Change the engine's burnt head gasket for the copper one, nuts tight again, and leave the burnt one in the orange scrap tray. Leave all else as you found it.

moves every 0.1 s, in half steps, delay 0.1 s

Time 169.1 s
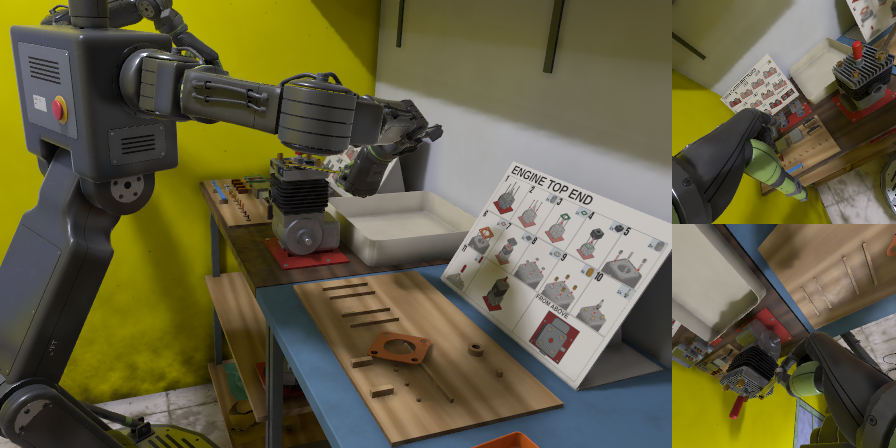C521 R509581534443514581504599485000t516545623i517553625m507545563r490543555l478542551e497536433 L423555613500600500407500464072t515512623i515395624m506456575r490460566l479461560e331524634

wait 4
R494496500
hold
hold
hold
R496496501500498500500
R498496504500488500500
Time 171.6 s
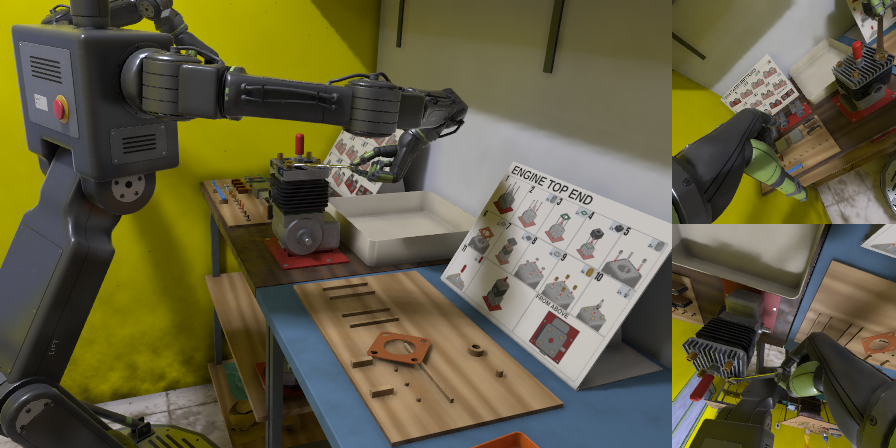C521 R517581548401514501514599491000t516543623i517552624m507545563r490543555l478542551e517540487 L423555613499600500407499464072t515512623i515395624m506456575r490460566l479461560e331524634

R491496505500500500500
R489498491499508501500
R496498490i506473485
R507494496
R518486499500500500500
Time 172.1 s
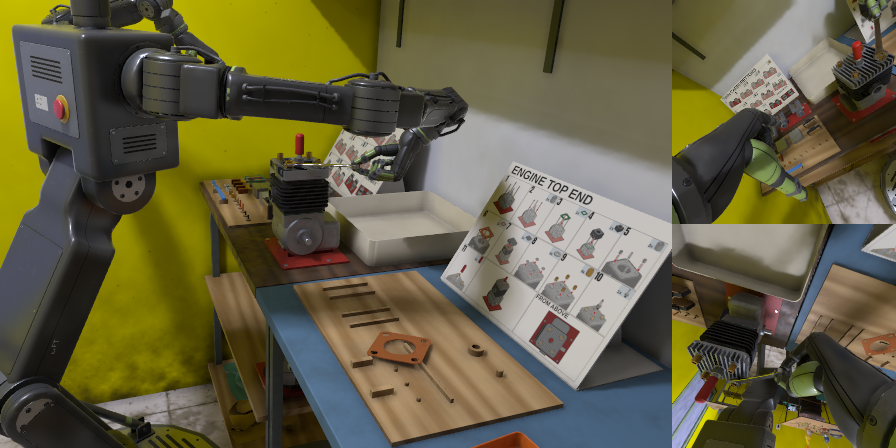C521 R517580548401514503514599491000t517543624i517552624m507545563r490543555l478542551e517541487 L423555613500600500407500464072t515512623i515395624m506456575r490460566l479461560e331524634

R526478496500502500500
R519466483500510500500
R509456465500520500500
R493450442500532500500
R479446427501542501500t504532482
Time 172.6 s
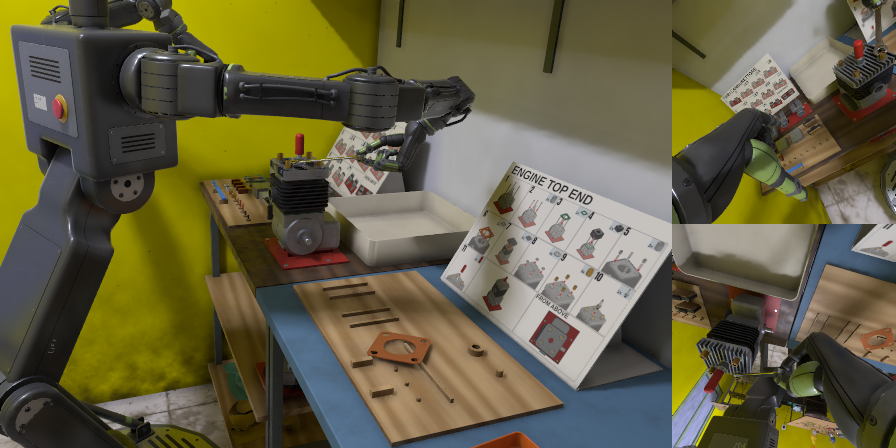C521 R519572545402515512514598490000t518542624i517552624m507545563r490543555l478542551e516537475 L423555614500600500407500464072t515512623i515395624m506456575r490460566l479461560e331524634

R468446426501546501500
R466448433500544500500
R470456446499538501500
R476468462499528501500
R487482480500514500500
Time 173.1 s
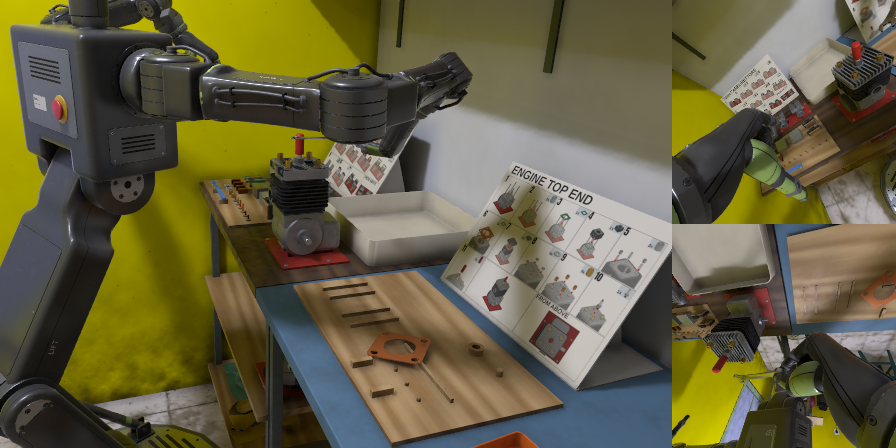C521 R512560528414515549509599485000t518543624i517552624m507545563r490543555l478542551e506535445 L423554613500600500407500464072t515512623i515395624m506456575r490460566l479461560e331524634

hold
R497498500501500501500t502531483
hold
hold
hold
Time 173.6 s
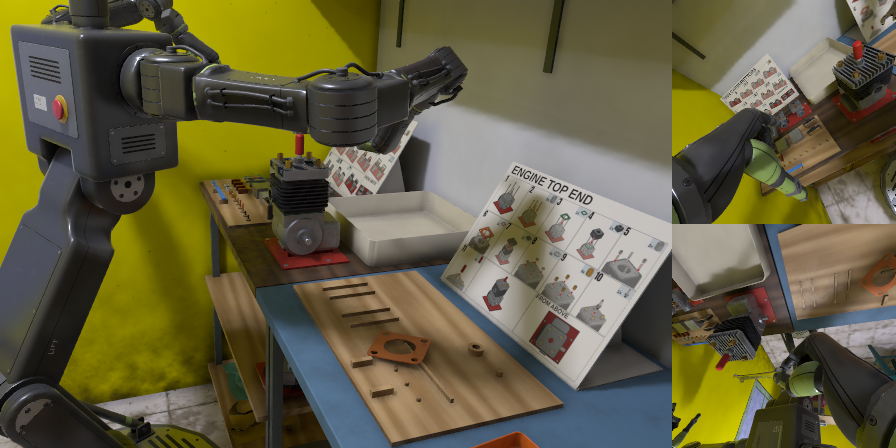C521 R512559527416514552508599485000t518543624i517552624m507545563r490543555l478542551e505535443 L423555613499600500407499464072t515512623i515395624m506456575r490460566l479461560e331524634

hold
hold
hold
Rt501532482
hold
hold
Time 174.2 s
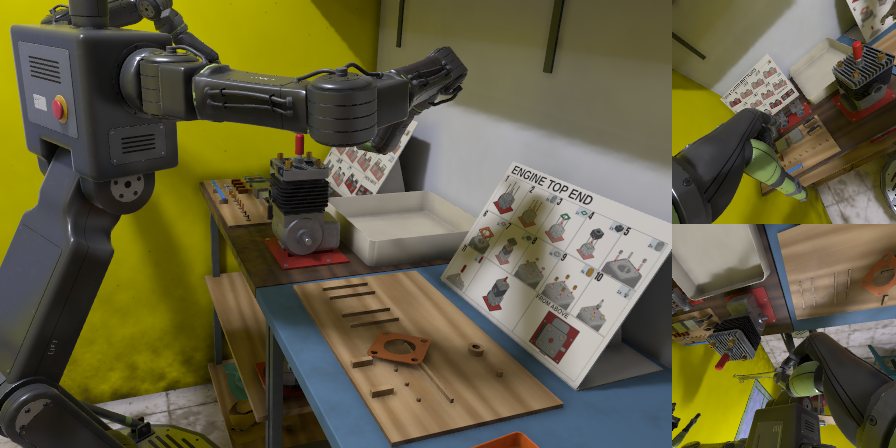C521 R512559527416514552508599485000t518543624i517552624m507545563r490543555l478542551e505535444 L423555613500600500407500464072t515512623i515395624m506456575r490460566l479461560e331524634

hold
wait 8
Rt500532482
hold
hold
hold
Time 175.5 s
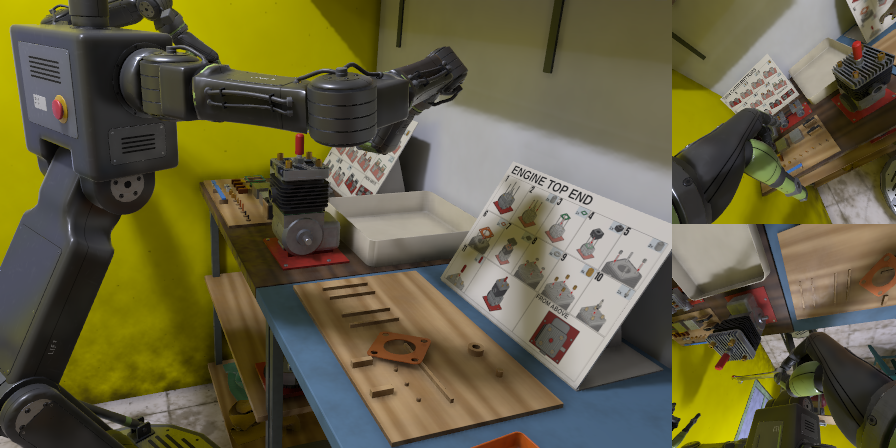C521 R512559527416514552508599485000t517543624i517552624m507545563r490543555l478542551e505535443 L423555613500600500407500464072t515512623i515395624m506456575r490460566l479461560e331524634

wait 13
Rt499532482i505473486
hold
hold
hold
hold
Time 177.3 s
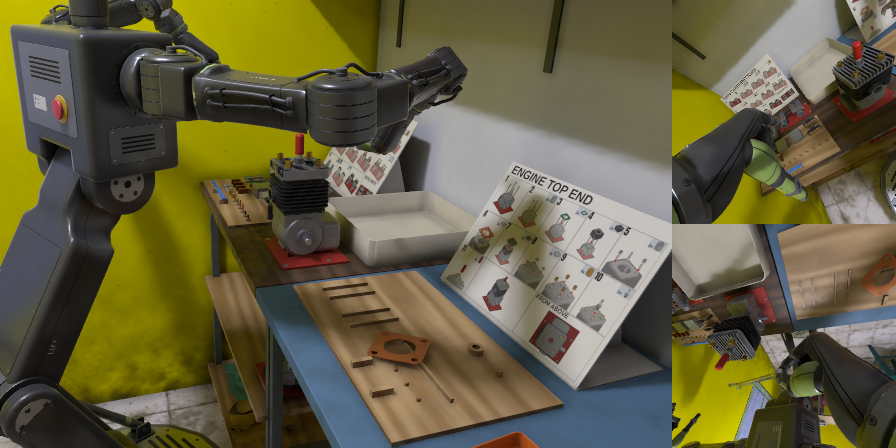C521 R512559527416514552508599485000t513544623i517553625m507545563r490543555l478542551e505535443 L423555613500600500407500464072t515512623i515395624m506456575r490460566l479461560e331524634

hold
Rt506531483i505472485
hold
hold
hold
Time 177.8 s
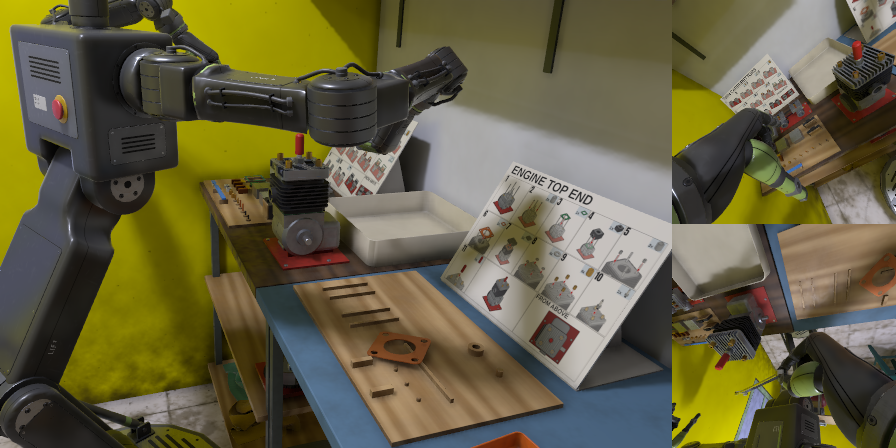C521 R512559527416514552508599485000t511545623i517553625m507545563r490543555l478542551e505535443 L423555613500600500407500464072t515512623i515395624m506456575r490460566l479461560e331524634

hold
Rt507531483
hold
hold
Rt508531483
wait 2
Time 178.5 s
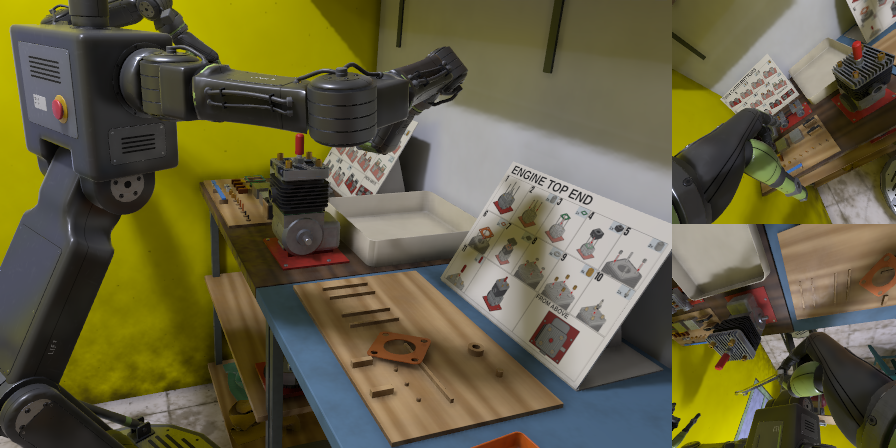C521 R512559527416514552508599485000t512545623i517553625m507545563r490543555l478542551e505535443 L423555613500600500407500464072t515512623i515395624m506456575r490460566l479461560e331524634

hold
Rt509531482 B498502495
B495504485
B491507474
B488511464
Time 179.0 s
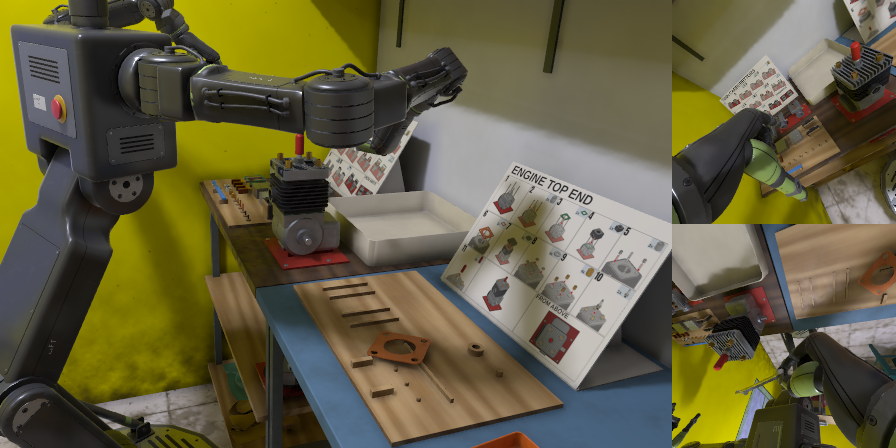C521 R510559523417514554507599485000t512545623i517553625m507545563r490543555l478542551e499535438 L425555612499600500406499467072t515512623i515395624m506456575r490460566l479461560e333524636

B484514455
B482516447
B480519439
Rt510531482 B478521433
B476522428
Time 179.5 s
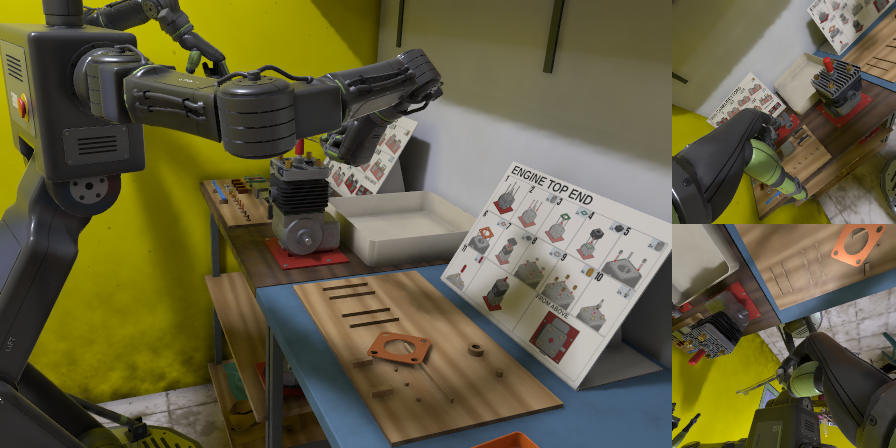C521 R496559498430514570504599484000t512545623i517553625m507545563r490543555l478542551e466535416 L430555602500600500401500487072t515512623i515395624m506456575r490460566l479461560e346524644

B475523425
B474524422
B474525422
B475524423
B476523425
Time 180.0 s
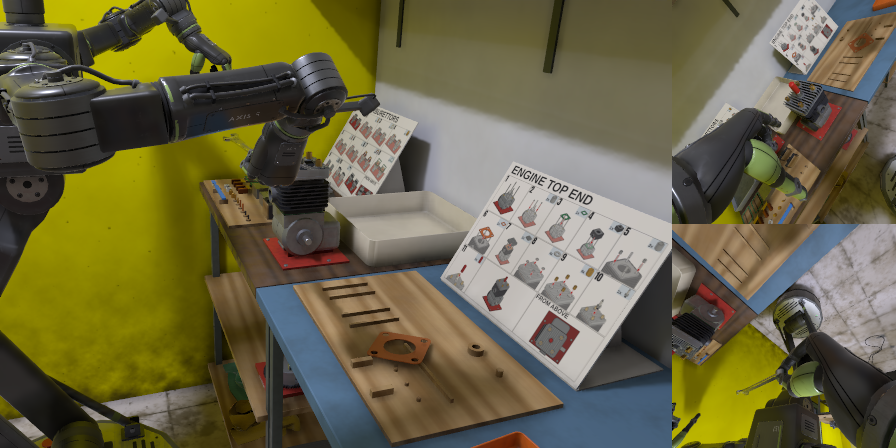C521 R467559468453514587500599484000t512545623i517553625m507545563r490543555l478542551e415535398 L434554587500600500401500516072t515512623i515395624m506456575r490460566l479461560e367524652

Rt511531482i505473485 B476522429
B478521434
B480518440
B483516448
B485513457
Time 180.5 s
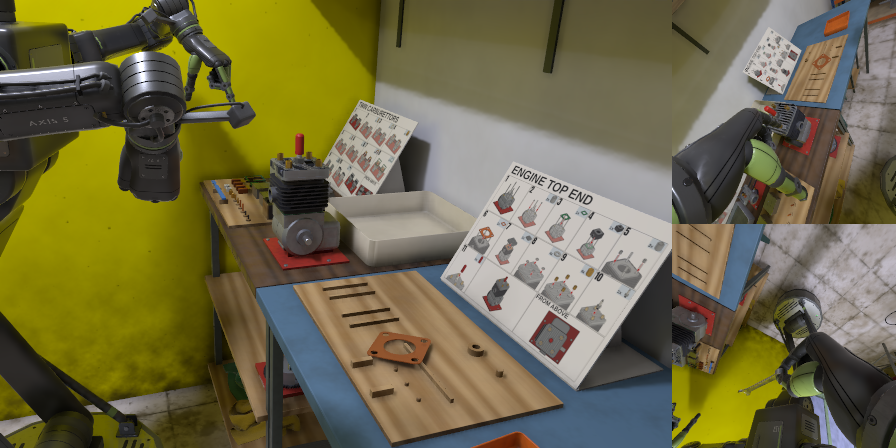C521 R436559450477514596495599484000t514544623i517553625m507545563r490543555l478542551e370535396 L434555573500600500409500541072t515512623i515395624m506456575r490460566l479461560e385524653

B488510466
B492507476
B496504487
hold
hold
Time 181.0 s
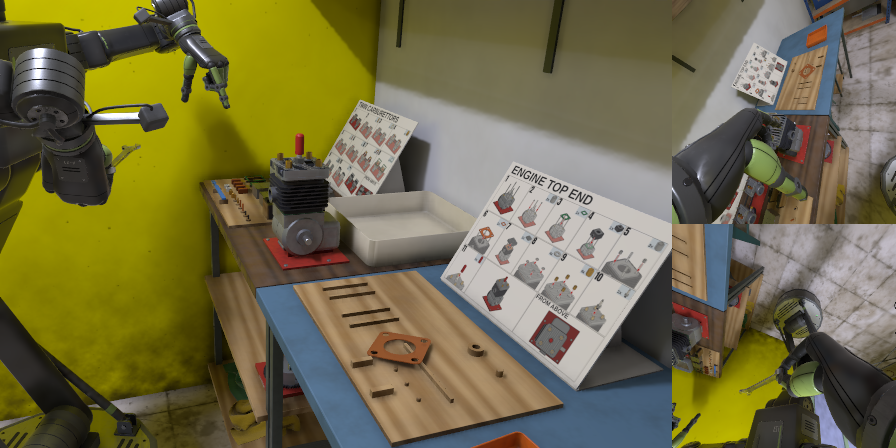C521 R423559445486514598494599485000t514544623i517553625m507545563r490543555l478542551e355535397 L433555568500600500413500549072t515512623i515395624m506456575r490460566l479461560e391524652

hold
hold
hold
hold
Rt510532481i505474486
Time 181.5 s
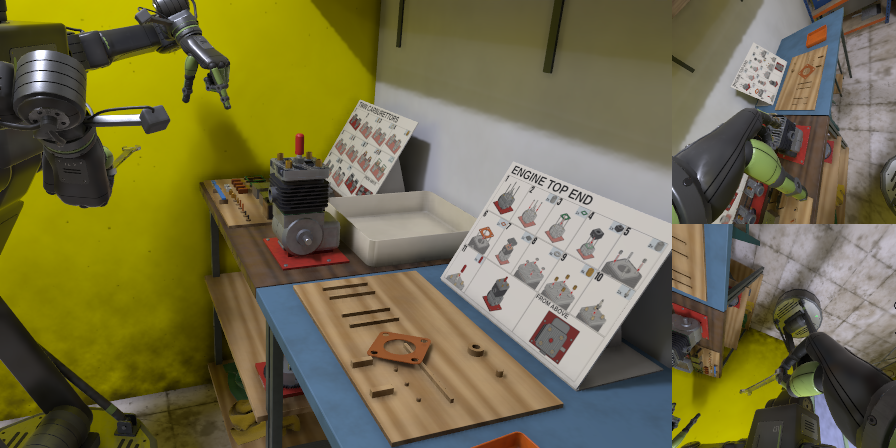C521 R424559445486514598494599485000t515544623i517553625m507545563r490543555l478542551e355535397 L434555568500600500413500549072t515512623i515395624m506456575r490460566l479461560e391524652

hold
hold
hold
hold
hold
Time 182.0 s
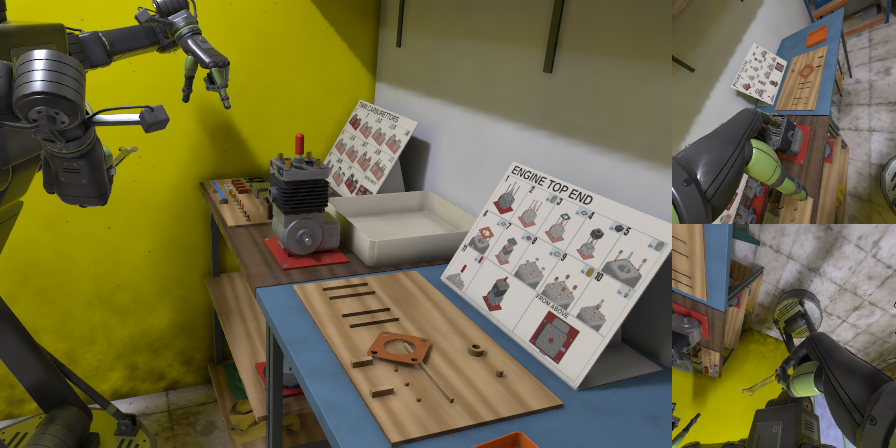C521 R424559445486514598494599485000t515544623i517553625m507545563r490543555l478542551e355535397 L434555568500600500413500549072t515512623i515395624m506456575r490460566l479461560e391524652

hold
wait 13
R507498528500502498500 L500498508500498500500
R519500557498506498500 L503498512500496500500
R528500581498508498500 L505498516500494500500
R532500595498510498500 L505500520500494500500
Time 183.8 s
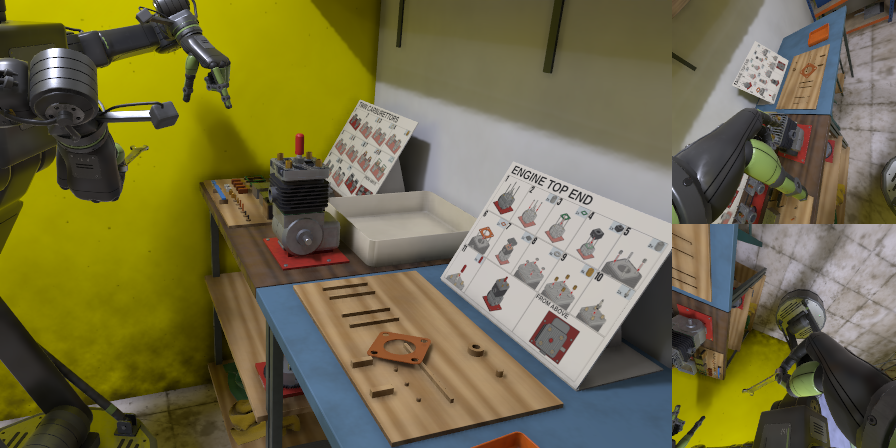C521 R428559456490515598494599484000t516544623i517553625m507545563r490543555l478542551e359535398 L435554570500600501412499547072t515512623i515395624m506456575r490460566l479461560e390524653

R535500601498510496500 L505500522498494500500
R535502601498512496500 L507498522498494498500
R533502601498512496500 L507498524500492498500
R533500599498512496500 L507498524500490500500
R535500599498512496500 L509498526500490500500
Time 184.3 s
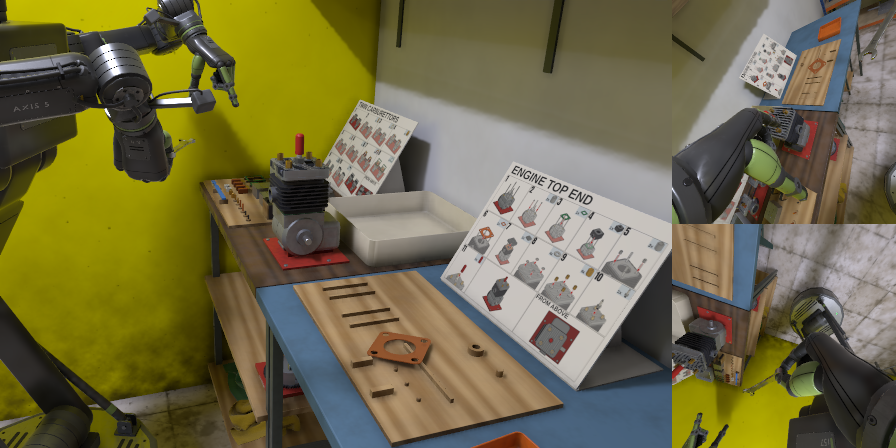C521 R438560483500518598495598482000t516544623i517553625m507545563r490543555l478542551e373536402 L437555576500600500409500540072t515512623i515395624m506456575r490460566l479461560e386526655

R537502598498510496500 L511498528500490500500
R535502601498510496500 L511500528500492500500
R535502601496512496500e572478545 L509500526500492500500
R535502599496512496500e572470551 L507498524500490498500
R534502597498512496500 L507496522500492498500
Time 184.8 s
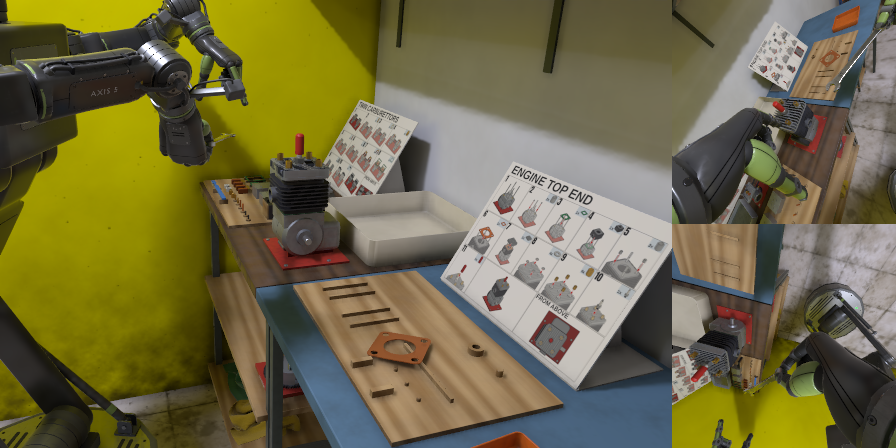C521 R449562511510521597496598479000t516544623i517553625m507545563r490543555l478542551e393532413 L441555583500600500405500532072t515512623i515395624m506456575r490460566l479461560e383527657

R532506593498510496500 L505496518500494500500
R528514583498508498500 L505498516500494500500
R519524563500506498500 L505498514500494500500
R510534544 L505498512500494500500
R505536530 L502498508
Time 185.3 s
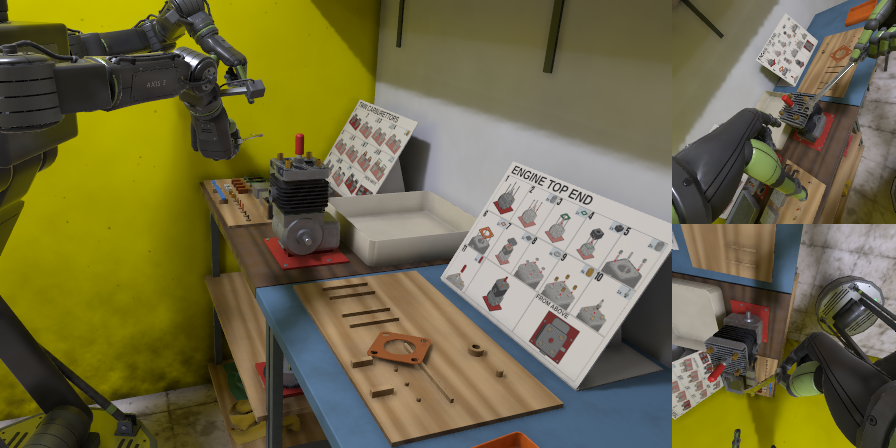C521 R456568532517522596497598478000t516544623i517553625m507545563r490543555l478542551e407532427 L443555588500600499404500526072t515512623i515395624m506456575r490460566l479461560e381528658

R503532524 L500498506500496500500
R499520512
R498506502 L498498500
hold
hold
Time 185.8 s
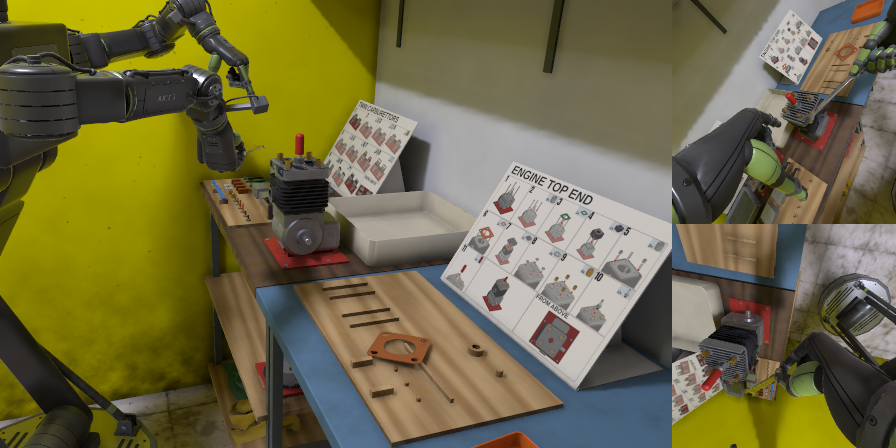C521 R456572535517522596497598478000t517544623i517553624m507545563r490543555l478542551e410534430 L443555589500600499403500525072t515512623i515395624m506456575r490460566l479461560e380528658

hold
hold
R498498496 L496496496
R498498492
L496496496
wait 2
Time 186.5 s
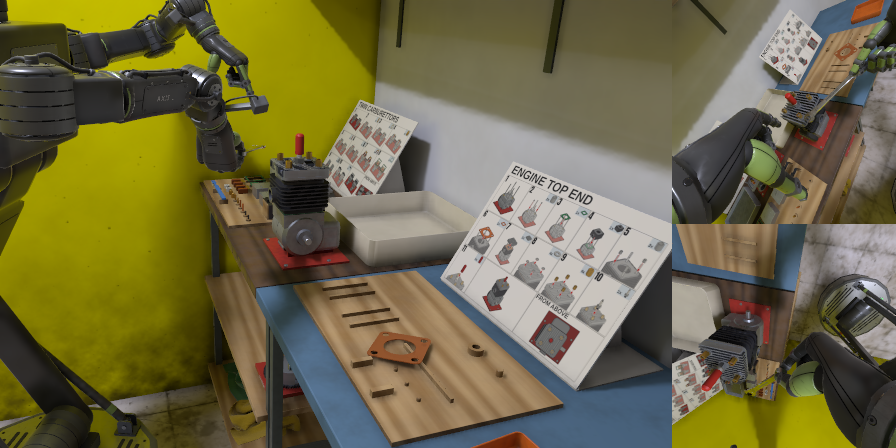C521 R456573534517522596497598478000t517544623i517553624m507545563r490543555l478542551e409535429 L443555589500600499403500525072t515512623i515395624m506456575r490460566l479461560e380528658

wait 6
Rt506532481i505474487
hold
hold
hold
hold
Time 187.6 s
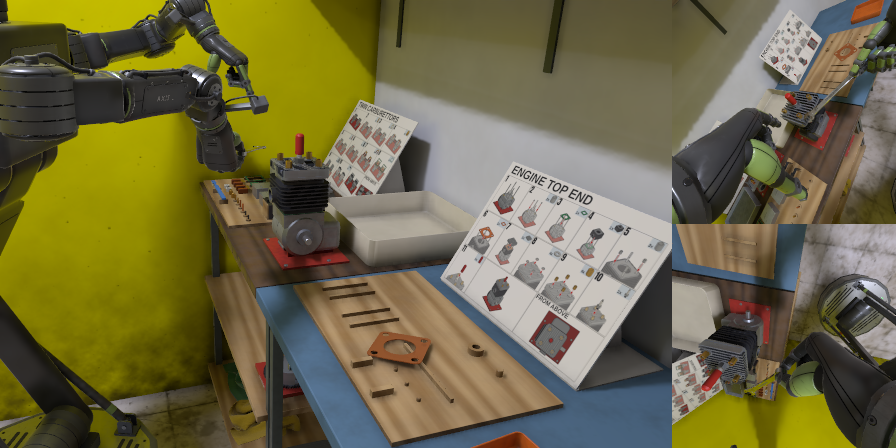C521 R456573534517522596497598478000t516544623i517553625m507545563r490543555l478542551e409535429 L443555589500600499403500525072t515512623i515395624m506456575r490460566l479461560e380528658

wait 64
Rt505532481
hold
hold
R496496498500512502500e500478502
R492496502498524504500e500426510
R483498515498520506500e502372534
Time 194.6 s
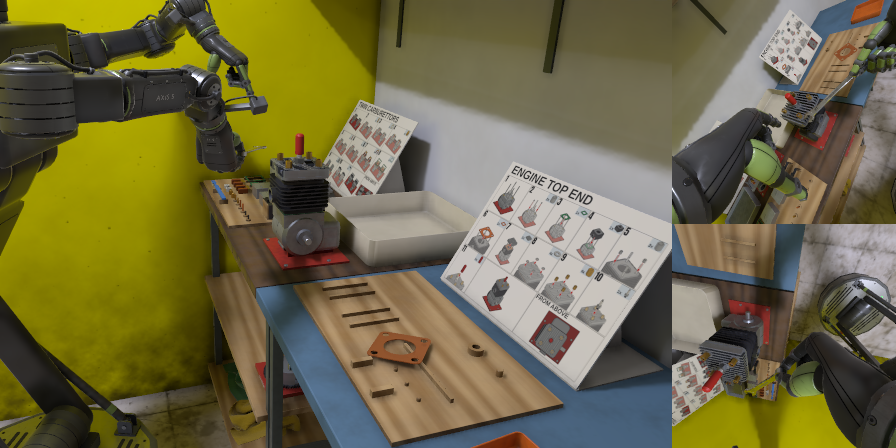C521 R456573534523522595494597478000t515545623i517553625m507545563r490543555l478542551e409527430 L443555589500600499403500525072t515512623i515395624m506456575r490460566l479461560e380528658

R484500511500514504500e495342560
R502498490498518502500e483356567
R509496484496520500500e483402557
R504500490498518500500e488440549
R498508498498514502500e496460548
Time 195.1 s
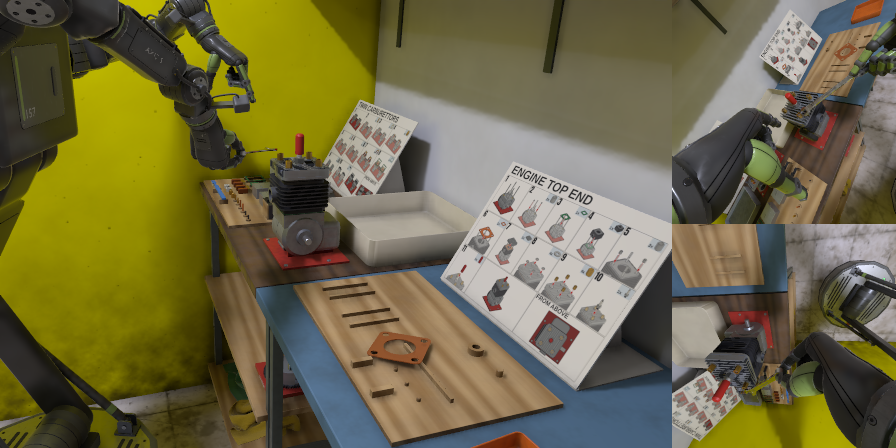C521 R456573535538525589487597478000t515545623i517553625m507545563r490543555l478542551e406495446 L443555589500600499403500525072t515512623i515395624m506456575r490460566l479461560e380528658

R498510502498510502500e500472544
Re501488526
R498500500
hold
hold
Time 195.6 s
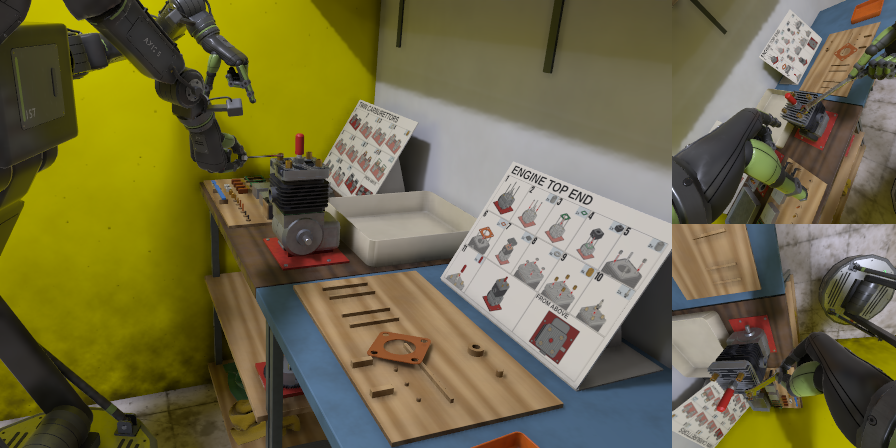C521 R457575535543527586485596478000t515545623i517553625m507545563r490543555l478542551e406491451 L443555589500600499403500525072t515512623i515395624m506456575r490460566l479461560e380528658

hold
hold
hold
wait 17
Rt507532481
hold
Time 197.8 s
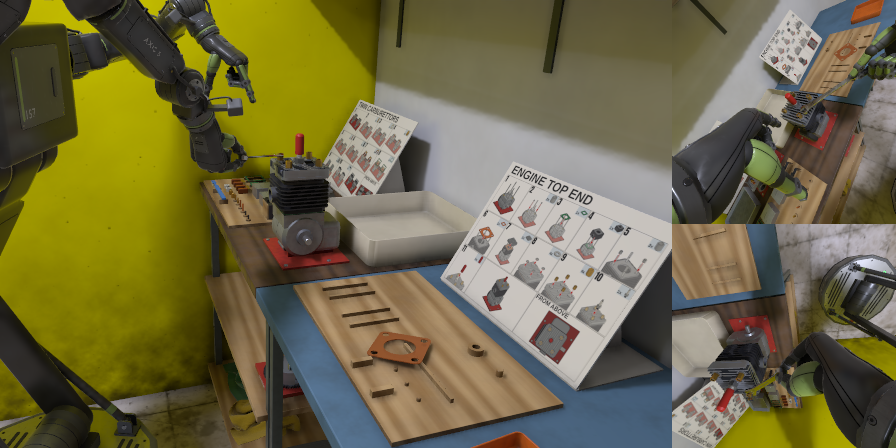C521 R457575535543527586485596478000t515545623i517553625m507545563r490543555l478542551e406491451 L443555589500600499403500525072t515512623i515395624m506456575r490460566l479461560e380528658

hold
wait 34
Rt508532481
hold
hold
R500504502504500502500
